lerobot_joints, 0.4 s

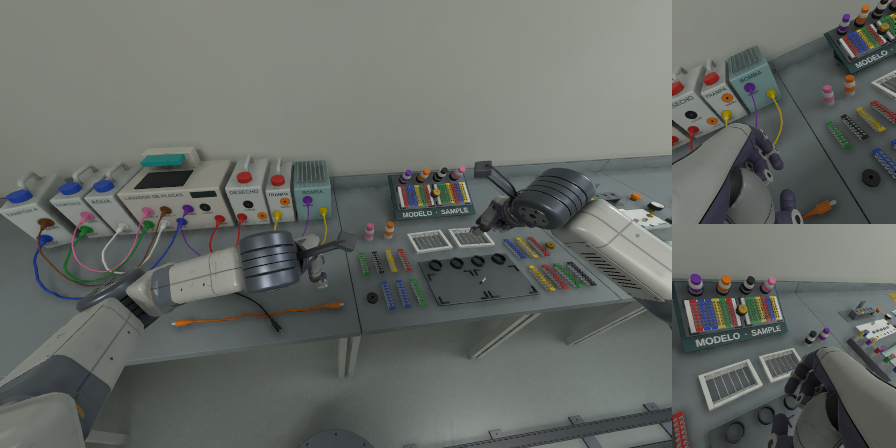R joints 44 66 -33 123 46 -93 87, 530 -342 195, 19 22 -96, 74 -67 -1, 13, tips 17 27 106, 17 67 108, 6 44 74, -10 40 66, -21 39 59. L joints 57 29 -62 137 34 -106 94, 426 27 164, 3 -29 -96, -99 -12 0, 13, tips 17 -27 106, 17 -67 107, 7 -43 74, -10 -40 66, -21 -39 59. Torso joints 715. Base. Head 0 43. Camera 133 -1 581, 73 0 -68, 0 -100 0
{"right_j1.pos": 43.9, "right_j2.pos": 65.5, "right_j3.pos": -32.8, "right_j4.pos": 123.0, "right_j5.pos": 45.7, "right_j6.pos": -92.8, "right_j7.pos": 87.1, "right_grip.pos": 14, "right_thumb_x.pos": 17.1, "right_thumb_y.pos": 27.1, "right_thumb_z.pos": 106.3, "right_index_x.pos": 17.3, "right_index_y.pos": 66.8, "right_index_z.pos": 107.5, "right_middle_x.pos": 6.3, "right_middle_y.pos": 43.8, "right_middle_z.pos": 74.0, "right_ring_x.pos": -9.6, "right_ring_y.pos": 40.0, "right_ring_z.pos": 65.8, "right_little_x.pos": -21.1, "right_little_y.pos": 39.0, "right_little_z.pos": 59.2, "left_j1.pos": 56.6, "left_j2.pos": 28.8, "left_j3.pos": -62.1, "left_j4.pos": 136.7, "left_j5.pos": 34.1, "left_j6.pos": -106.3, "left_j7.pos": 93.7, "left_grip.pos": 13, "left_thumb_x.pos": 17.5, "left_thumb_y.pos": -27.1, "left_thumb_z.pos": 106.0, "left_index_x.pos": 17.3, "left_index_y.pos": -66.7, "left_index_z.pos": 107.3, "left_middle_x.pos": 6.5, "left_middle_y.pos": -43.2, "left_middle_z.pos": 73.8, "left_ring_x.pos": -9.6, "left_ring_y.pos": -40.2, "left_ring_z.pos": 65.9, "left_little_x.pos": -21.3, "left_little_y.pos": -39.1, "left_little_z.pos": 59.4, "t1.pos": 714.5, "forward.pos": 0.0, "left.pos": 0.0, "turn_left.pos": 0.0, "pan.pos": 0.0, "tilt.pos": 43.0}

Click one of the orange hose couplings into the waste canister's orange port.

{"right_j1.pos": 44.0, "right_j2.pos": 65.5, "right_j3.pos": -32.8, "right_j4.pos": 123.0, "right_j5.pos": 45.7, "right_j6.pos": -92.9, "right_j7.pos": 87.1, "right_grip.pos": 14, "right_thumb_x.pos": 17.1, "right_thumb_y.pos": 26.6, "right_thumb_z.pos": 107.1, "right_index_x.pos": 17.0, "right_index_y.pos": 66.6, "right_index_z.pos": 107.2, "right_middle_x.pos": 6.3, "right_middle_y.pos": 43.9, "right_middle_z.pos": 74.2, "right_ring_x.pos": -9.7, "right_ring_y.pos": 40.2, "right_ring_z.pos": 65.6, "right_little_x.pos": -20.9, "right_little_y.pos": 39.6, "right_little_z.pos": 58.5, "left_j1.pos": 50.1, "left_j2.pos": 31.0, "left_j3.pos": -67.9, "left_j4.pos": 134.6, "left_j5.pos": 24.6, "left_j6.pos": -99.0, "left_j7.pos": 93.4, "left_grip.pos": 13, "left_thumb_x.pos": 17.1, "left_thumb_y.pos": -27.0, "left_thumb_z.pos": 106.1, "left_index_x.pos": 17.1, "left_index_y.pos": -66.5, "left_index_z.pos": 107.3, "left_middle_x.pos": 6.5, "left_middle_y.pos": -43.8, "left_middle_z.pos": 73.4, "left_ring_x.pos": -9.6, "left_ring_y.pos": -40.2, "left_ring_z.pos": 66.0, "left_little_x.pos": -21.2, "left_little_y.pos": -39.1, "left_little_z.pos": 58.8, "t1.pos": 714.5, "forward.pos": 0.0, "left.pos": 0.0, "turn_left.pos": 0.0, "pan.pos": 0.0, "tilt.pos": 43.0}
